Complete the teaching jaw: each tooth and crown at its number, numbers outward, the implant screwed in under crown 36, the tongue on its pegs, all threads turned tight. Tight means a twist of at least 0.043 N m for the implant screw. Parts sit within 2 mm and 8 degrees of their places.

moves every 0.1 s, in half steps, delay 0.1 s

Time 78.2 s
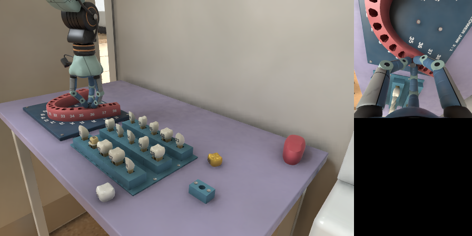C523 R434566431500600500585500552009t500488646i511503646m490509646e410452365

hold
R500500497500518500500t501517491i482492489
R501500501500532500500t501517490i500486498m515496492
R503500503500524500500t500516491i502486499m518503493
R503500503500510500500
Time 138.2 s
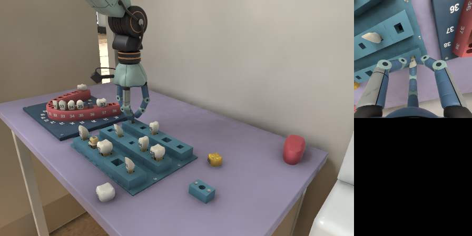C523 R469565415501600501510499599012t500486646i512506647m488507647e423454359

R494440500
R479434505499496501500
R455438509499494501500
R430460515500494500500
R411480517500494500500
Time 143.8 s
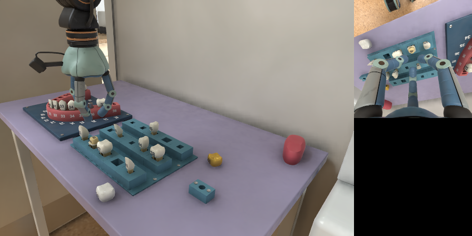C523 R456553377500600502505498600025t500479647i518510647m482510647e404436332

R576502424499502499500
R572506428
R565514435496502499500
R551534450496502499500
R538550467
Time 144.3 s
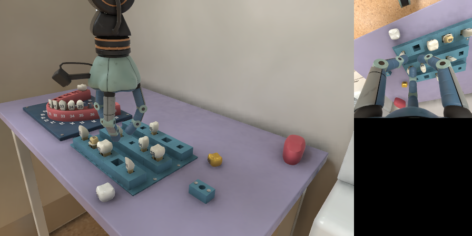C523 R474555358500600501506499600025t500479647i518510647m482510647e413439333

R518556484
R504552496
R500540500
R500526500
R500514500
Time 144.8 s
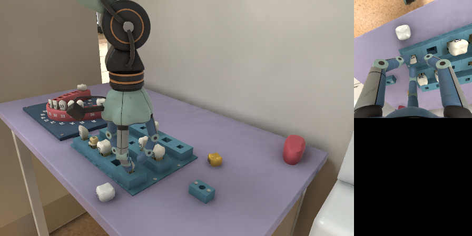C523 R478567355500600500507500600025t500479647i518510647m482510647e421443336

hold
R499500501
hold
Rt500504501i497498501m503499501
hold
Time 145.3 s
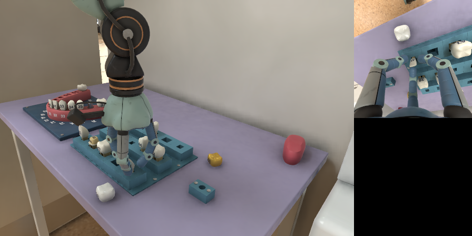C523 R478569355501600500507500600025t500479647i518510647m482510647e421443336

Rt500505500m504498500
Rt500505499i496498499m505497499
Rt500503499
hold
Rt500501500i497499499
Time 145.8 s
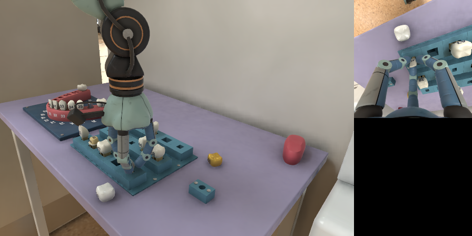C523 R478569355501600500507500600014t500486647i514508647m487508647e421443336

Rt500502500i496498499m502499499
Rt500503500i494497498m503498498
Rt500503499m504498498
Rt500503498i494497497m504498497
Rm505498497
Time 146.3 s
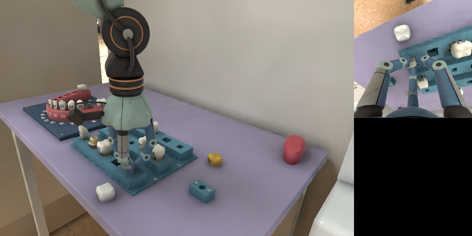C523 R478569355501600500507500600012t500486647i512507647m487507647e421443336

Rt500503497
R500498500
R500486500
R500472500
R500454500500502500500
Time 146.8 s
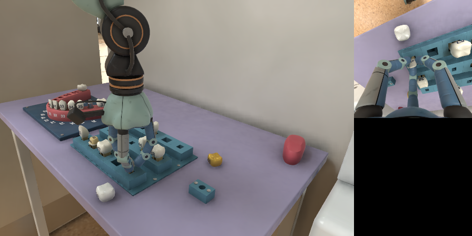C523 R478566355501600500507500600012t500486646i512507647m488507646e419442335

R499442501
R486434514500502500500
R471440530500504500500
R453456549499504501500
R439478561500504503500
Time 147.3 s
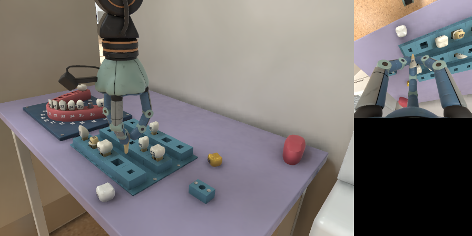C523 R473551359501600500509500600012t500486646i512507647m488507646e408437332

R432492568501504501500
R429498573501506501500
R428500575
R428502575501504501500
R426502574501504501500
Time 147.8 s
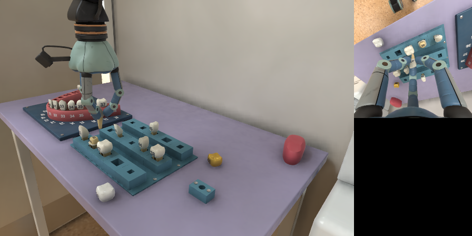C523 R454549378501600500513500599012t500486646i512507647m488507646e402436332

R425502575501504501500
R428502575501504501500
R428502575501504501500
R426502576501504501500
R426502576501506501500
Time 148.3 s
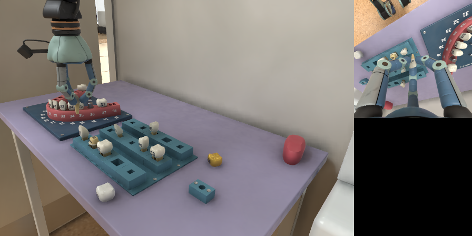C523 R434549398501600499517500598012t500486646i512507647m488507646e401437337

R428504575
R426502576503504503500
R429502573503504503500
R432502571501504501500
R440502562501504501500
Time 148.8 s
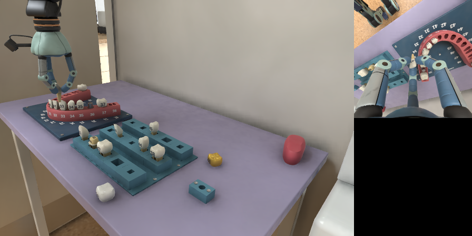C523 R415549418501600500522500598012t500486646i512507647m488507646e400441349

R449502553501504501500
R461502540501504501500
R471502530501504501500
R483500517
hold
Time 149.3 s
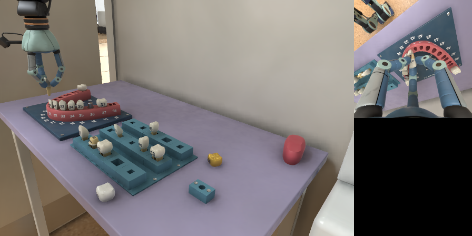C523 R404550430501600500525500597012t500486646i512507647m488507646e398444356

hold
hold
hold
R500512500501504496500
R497524500505506491500
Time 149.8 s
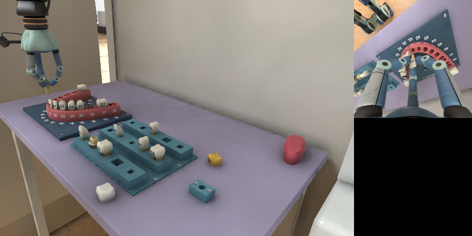C523 R403550430501600501526499597012t500486646i512507647m488507646e398444356

R496532501507506490500
R497534500505506491500
R497538500503504494500
R500538500
R500534500
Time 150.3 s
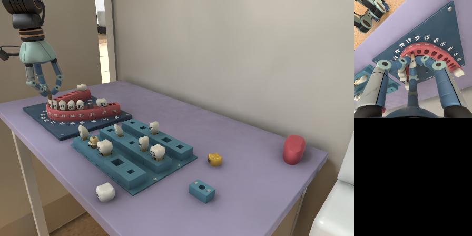C523 R403559431508600504530494595012t500486646i512507647m488507646e397446359

R500528500
R499522501
R499518501
hold
hold
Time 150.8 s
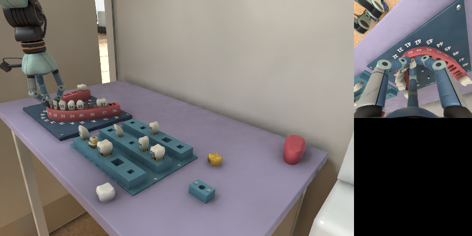C523 R403566431508600504530494595012t500486646i511506647m487507646e397447362

hold
R497502503t500500501i500501500m501500500
R497500506t500501500i500499500m501500500
R499490504t500498500i502501500m498501500
R499480501t500497499i504502500m497502499
R499464501t500496499i505503500m496502499
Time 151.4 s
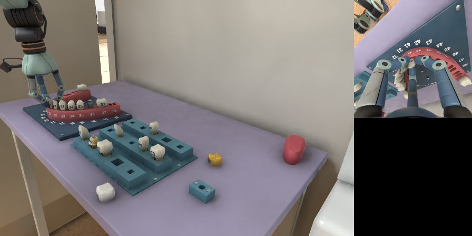C523 R403564431508600504530493595015t500484646i512507646m486507647e397447362

R504454499i505503500m497502500
R520454488500498500500
R539460477499494501500m499502500
R557474464497492503500t500499501m499501500
R573488456497492503500i501501500
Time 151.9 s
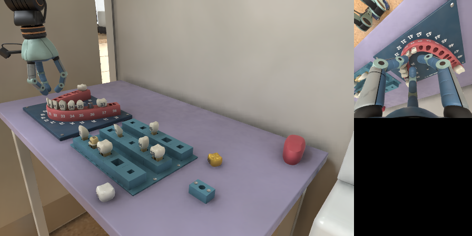C523 R408553428507600504527494596024t500480646i517510646m483510646e399442353

R581498450497492503500
R588500446499492501500
R589500445499492501500
R588500446497492500500
R590500447497492500500
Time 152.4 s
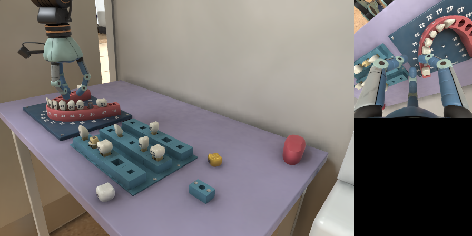C523 R431553413504600503520496598026t500479647i518510646m482510646e404440345

R587500447496492501500
R588500446496492501500
R587502447497492500500
R581508450499492501500
R570516459499492501500
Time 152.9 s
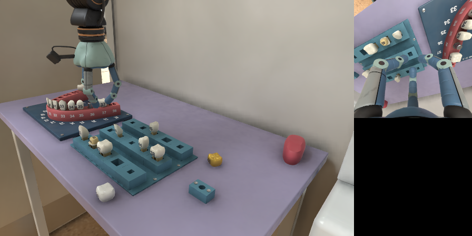C523 R455553399502600502512498599026t500479647i518511646m482510646e410441343

R552534469497492500500
R534550480497494500500
R517554491
R504550499
R500538500
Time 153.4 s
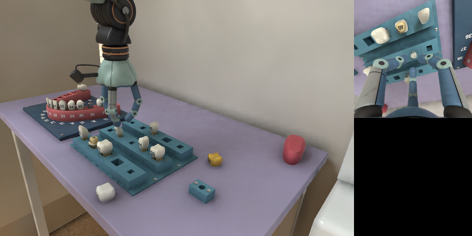C523 R465564393500600500507500600026t500479647i518511646m482510646e418446348

R500524500
R500512500
hold
hold
hold
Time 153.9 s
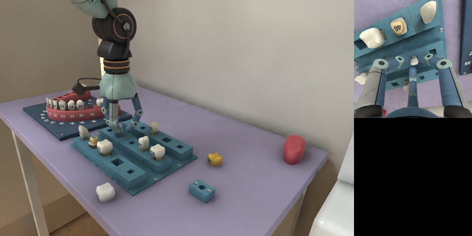C523 R465569393501600500507500600026t500479647i518511646m482510646e419447349

R496500501500502500500
R493500502
R494500500500502500500
hold
hold
hold
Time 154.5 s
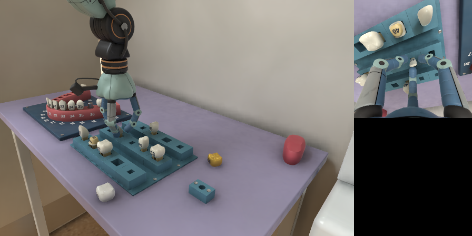C523 R464569393500600500509500600026t500479647i518511646m482510646e419447349

Rt500504501i497498501m503499501
hold
Rt500505500
Rt500504499i496498500m503498500
Rt500503499i496498499m504498499
hold
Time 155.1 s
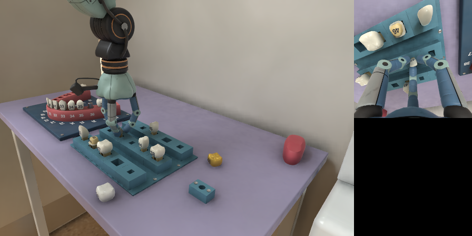C523 R464569393500600500509500600016t500485647i514508647m486508647e419447349

Rt500502500i497498499m503498500
Rt500503500i495497499m504498500
Ri495497498
Rt500504499i494497498m505497499
Rt500504498i494497497m506496497
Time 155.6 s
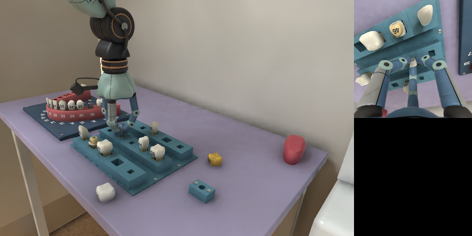C523 R464568393501600500509500600014t500486648i513507648m487508648e419447349

Rt500505497
R500498500t500503497m505497497
R500486500
R500470500
R499452499500502500500
R496440501500506500500
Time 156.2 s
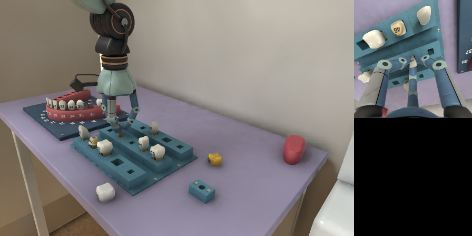C523 R464564393501600500509500600013t500486646i512507647m487507648e416445346

R480434512500510500500
R462440525499514501500
R439458541499516501500
R423480551500514500500
R415494557500514500500
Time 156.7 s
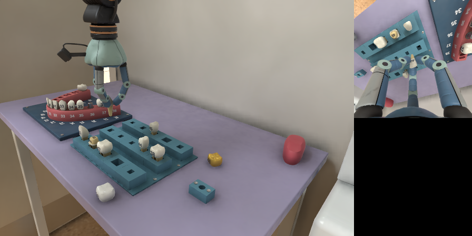C523 R454550400501600500520500598013t500486646i512507647m487507648e408440343

R412500557501516501500
R409502560501516501500
R409502560500514503500
R412502560500514503500
R409502560501514501500
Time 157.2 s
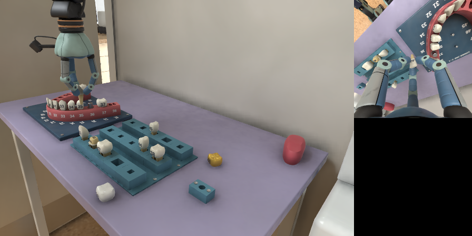C523 R430549415501600500534500594013t500486646i512507647m487507648e403441348

R411502558501514501500
R415502557501516501500
R427502549501516501500
R437502542501514501500
R451500531501514501500
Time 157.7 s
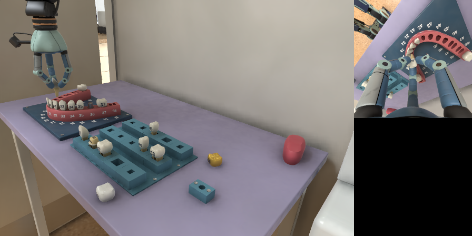C523 R408550430501600500547499588013t500486646i512507647m487507648e399444357

R464500523501514501500
R482500513
R494500506
R500500500501502501500
hold
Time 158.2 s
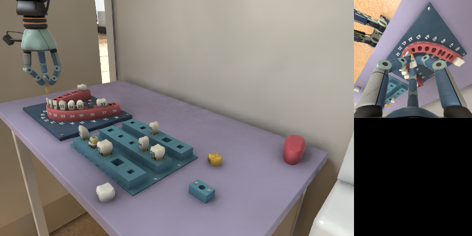C523 R401550434501600500554499584013t500486646i512507647m487507648e397445359

R500500500500500500500
R500502500
R500512500503500497500
R500522500508502494500
R497530500511502494500
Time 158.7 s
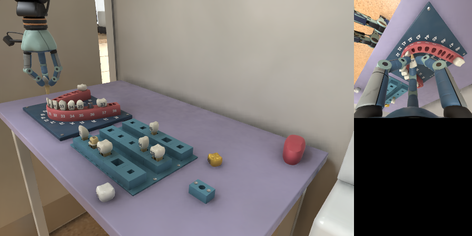C523 R401552434502600502554497584013t500486646i512507647m487507648e397445359

R497534500511502494500
R500538500
R500538500
R500532500
R500528500
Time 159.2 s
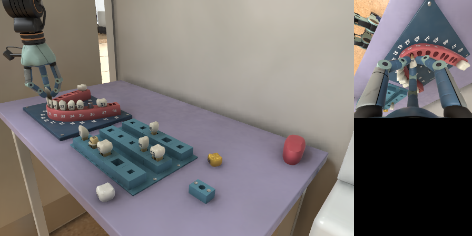C523 R401561435505600508555490583013t500486646i512507647m487507648e397447361

R500522500
R499518501
hold
hold
hold
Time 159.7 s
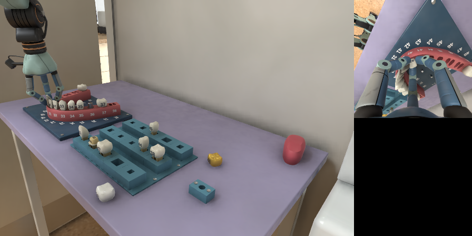C523 R401565435505600508555490583013t500486646i512507647m487507648e397448363

R500500503t500501500i500500499m501500499
R500500506t500501500i499500500m501500500
R500490506t500499500i501501500m499501500
R499478504t500497499i503502500m498502500
R499464501t500496499i505503500m496503500
R503454497t500493500i507504500m494504499
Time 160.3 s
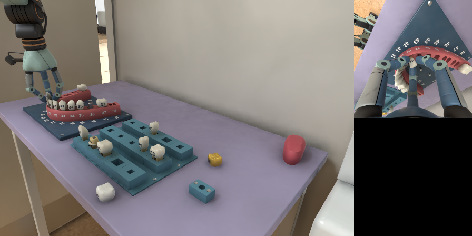C523 R401561435505600508555490583019t500482646i514509647m484509648e397447361

R518454481499494499500t500495501m495503499
R533462463497486500500m498502499
R548476447496482501500
R560490435496480501500
R564498428496480501500
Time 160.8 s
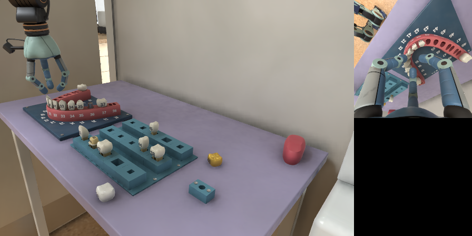C523 R411553424504600507544492589030t500477647i520512647m480512647e399441350

R569500422494480500500
R571500421494480500500
R569500422496480501500
R569500422494480500500
R571500424494480500500
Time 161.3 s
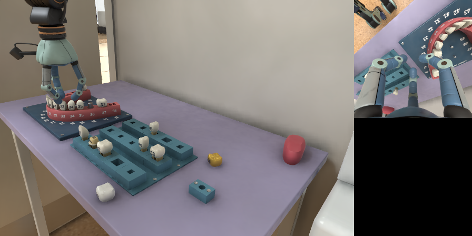C523 R429553403501600504526496596030t500477647i520512647m480512647e401437338

R565506429494480500500
R557516438496482499500
R542534454496484499500
R528548471496488499500
R515554487
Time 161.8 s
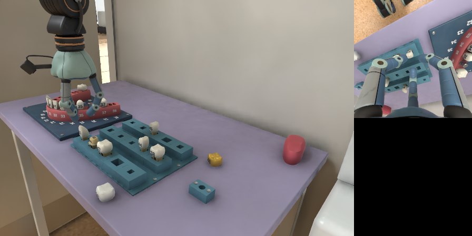C523 R443560388500600501510499599030t500477647i520512647m480512647e405438338

R504550496499498499500
R500538500
R499526501500500500500
hold
R500504500
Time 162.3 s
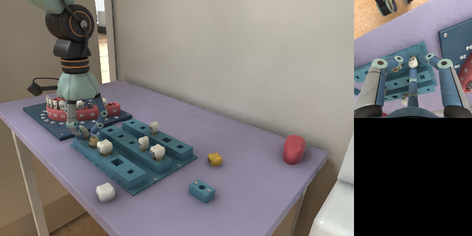C523 R443569388500600500509500600030t500477647i520512647m480512647e409441343

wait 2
Rt500505501i497498501m503498501
hold
Rt500506500
Rt500504499i495497499m504497499
Rm504498499
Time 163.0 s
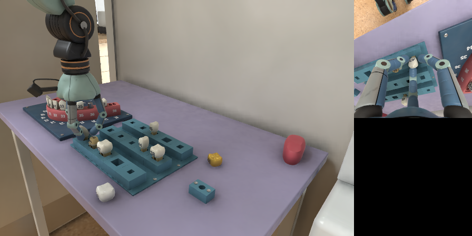C523 R443569388501600500509500600022t500483647i517510648m483510648e409441343

Rm503498499
Ri496498498m503498499
Rt500502499i495497498m505497499
Rt500503499i493496497
Rm506498498
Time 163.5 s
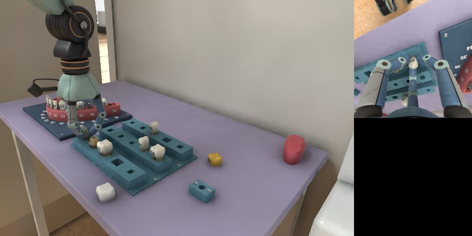C523 R443569388501600500510500600017t500484647i515508647m485508647e409441343

Rt500504498i493497497m507498497
Rt500505498
R499498499
R500486500
R500472500
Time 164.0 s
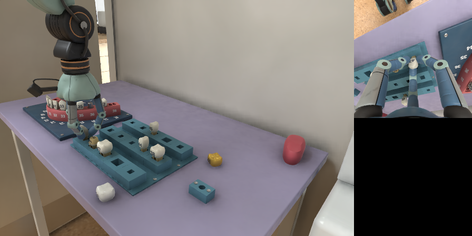C523 R443568388501600500510500600016t500485647i514508647m486508647e408440342

R500458500500504500500
R497446503500508500500
R488438513500514500500
R478438526500520500500
R463454545500524500500
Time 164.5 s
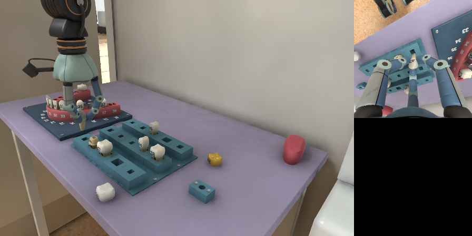C523 R441555390501600501518499598016t500485647i514508647m486509647e402437335

R450472560499524501500
R443490570499524501500
R438498576501524501500
R436502578501524501500
R435502579501524501500
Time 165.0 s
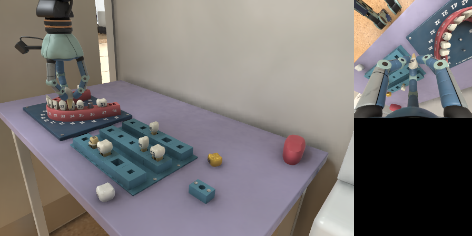C523 R427549407501600500540500592016t500485647i514508647m486509647e401438342

R435502576501524501500
R435502576501524501500
R438502573501524501500
R442502569501524501500
R449502562501524501500
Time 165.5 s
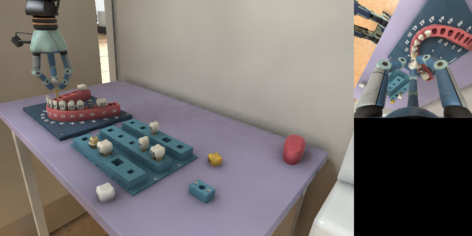C523 R410549428501600500560500580016t500485647i514508647m486509647e399444355

R457502553501522501500
R467502540501522501500
R476500527501522501500
R488500516503514500500
hold
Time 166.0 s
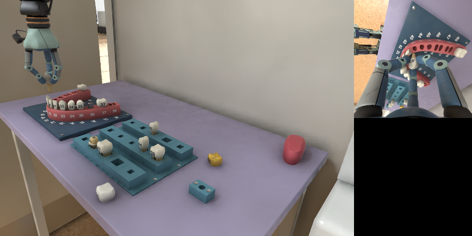C523 R400549439501600500575500566016t500485647i514508647m486509647e397447363

hold
hold
R500512500499504496500
R500524500497508492500
R497532500496508490500
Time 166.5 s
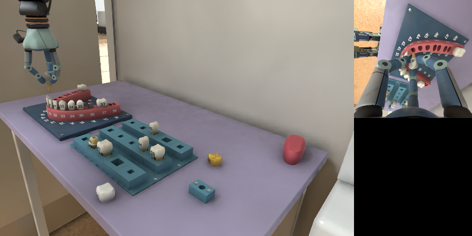C523 R400551440503600500577498564016t500485647i514508647m486509647e396448364

R497536500497508492500
R500538500
R501538499499502499500
R501532499
R499528501
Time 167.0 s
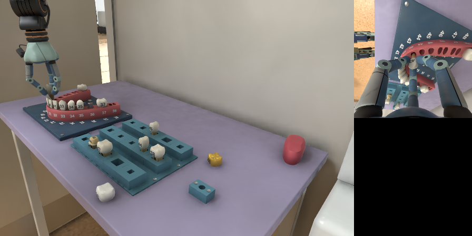C523 R400561439508600497580496560016t500485647i514508647m486509647e396452369

R500522503
R501516501
R500508500
hold
hold
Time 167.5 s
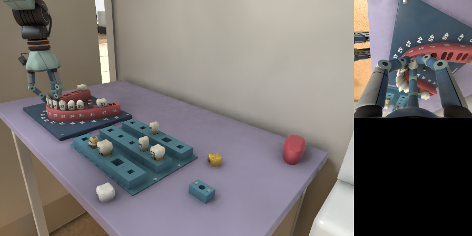C523 R400565440508600497580496560016t500485647i514508647m486509647e396453371

R500502503t500500499i495498498m501499499
R500500506t500500499i498499499m500499500
R500490506t500499500i501501500m499501500
R500476503t500498500i504502500m499502500
R500460500t500496500i505503500m497503499
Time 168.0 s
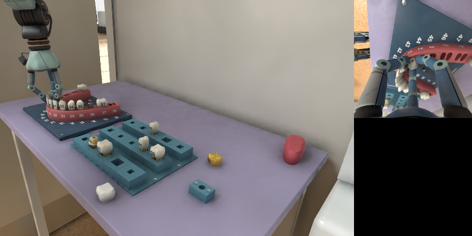C523 R400564441508600497580496560019t500483647i515508647m484509648e396453370

R506452494500498500500t500494500i506503500m495503499
R522456483500492500500t500496500i503502500m497502499
R543464467499484501500
R563478452500478503500
R575490442500478503500
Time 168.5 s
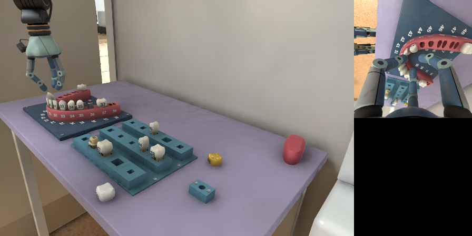C523 R407553435507600498574496567029t500478647i520511647m480512647e399447361

R579496438499478501500
R582500435499478501500
R585500432499478501500
R586500433500478500500
R586500433500478500500
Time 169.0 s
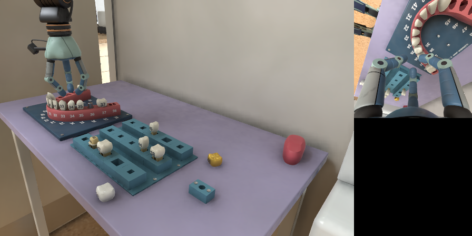C523 R429552418505600499559498581029t500478647i520511647m480512646e404442349

R586500433499478501500
R586500433499478501500
R586500433497478500500
R586500433497478500500
R586500433500478500500
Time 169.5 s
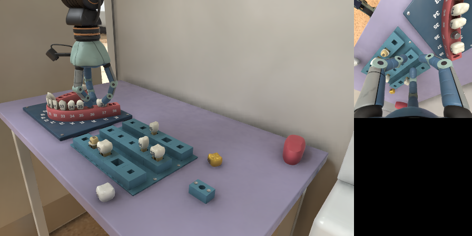C523 R452553400503600500541499591029t500478647i520511647m480512646e409441343

R586500433500478500500
R586500433499478501500
R581506439499478501500
R575514445497476500500
R559530456499478499500
